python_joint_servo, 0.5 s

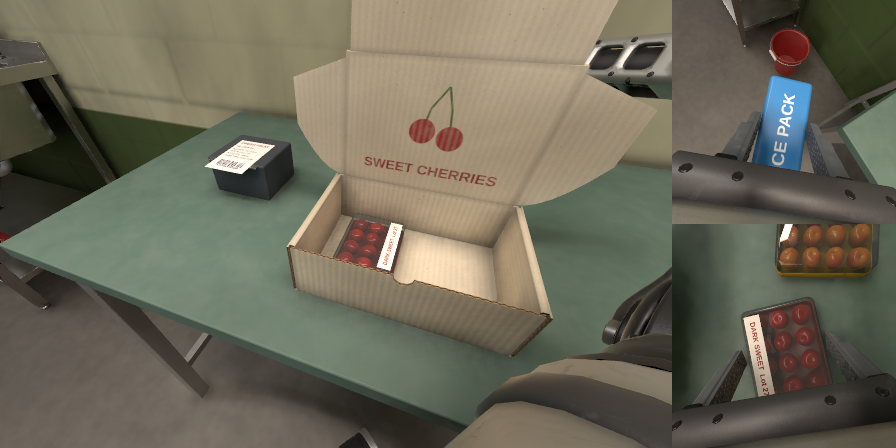R joints -27 108 12 75 -44 70 -73, 441 -501 27, 26 37 -89, 82 -58 0, 96. L joints 97 61 -81 76 -100 70 15, 606 420 113, 59 0 -81, 0 -100 0, 55. Torso joints 229. Base. Head -29 41. Camera 113 -41 310, 66 -37 -66, -49 -87 0
right.servo_j([-0.469, 1.888, 0.206, 1.303, -0.764, 1.217, -1.277])
right.gripper.move(0.096)
left.servo_j([1.693, 1.065, -1.416, 1.324, -1.742, 1.228, 0.266])
left.gripper.move(0.055)
torso.move(0.229)
base.move(0.000, 0.000, 0.000)
head.move(-0.511, 0.719)

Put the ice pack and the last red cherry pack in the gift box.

right.servo_j([-0.394, 1.900, 0.197, 1.298, -0.770, 1.274, -1.250])
right.gripper.move(0.084)
left.servo_j([1.716, 1.045, -1.411, 1.355, -1.756, 1.262, 0.316])
left.gripper.move(0.053)
head.move(-0.509, 0.719)
